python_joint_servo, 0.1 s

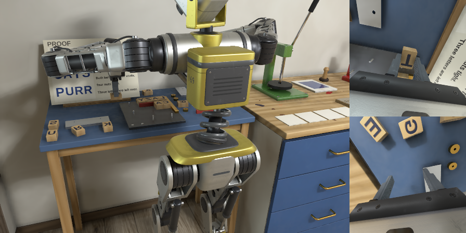R joints 100 41 -111 96 -83 76 -122, 469 -190 77, 0 0 -100, 8 100 0, 74. L joints 73 58 -74 110 81 -94 -40, 419 257 83, 0 1 -100, 100 -1 0, 33. Torso joints 426. Base. Camera -779 378 490, 87 -29 -41, -32 -95 1
right.servo_j([1.750, 0.708, -1.930, 1.675, -1.455, 1.318, -2.136])
right.gripper.move(0.074)
left.servo_j([1.269, 1.008, -1.291, 1.913, 1.420, -1.646, -0.700])
left.gripper.move(0.033)
torso.move(0.426)
base.move(0.000, 0.000, 0.000)

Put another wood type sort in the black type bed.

left.servo_j([1.264, 0.934, -1.304, 1.991, 1.416, -1.662, -0.095])
left.gripper.move(0.023)
